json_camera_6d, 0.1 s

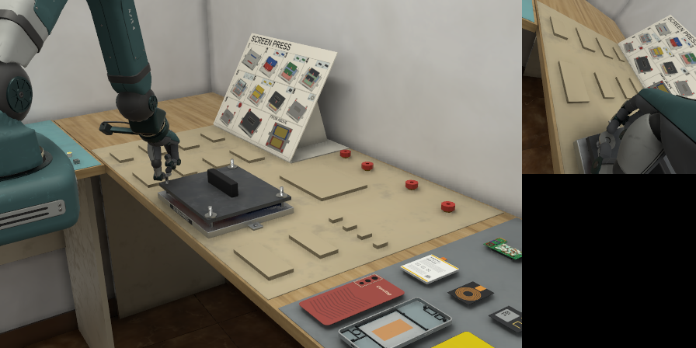R -210 8 1426, 5 92 38, 33 -37 87, 9, tips 17 29 107, 18 62 108, 6 44 68. Base. Camera 568, -3 -93 -36
{"arm": {"position": [-0.210, 0.008, 1.426], "rotation": [-0.944, -0.085, 0.320, 0.328, -0.372, 0.868], "gripper": 0.009, "thumb": [0.017, 0.029, 0.107], "index": [0.018, 0.062, 0.108], "middle": [0.006, 0.044, 0.068]}, "base": [0.000, 0.000, 0.000]}

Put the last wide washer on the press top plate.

{"arm": {"position": [-0.210, 0.010, 1.426], "rotation": [-0.944, -0.085, 0.320, 0.328, -0.374, 0.868], "gripper": 0.006, "thumb": [0.017, 0.031, 0.106], "index": [0.018, 0.058, 0.106], "middle": [0.006, 0.044, 0.068]}, "base": [0.000, 0.000, 0.000]}
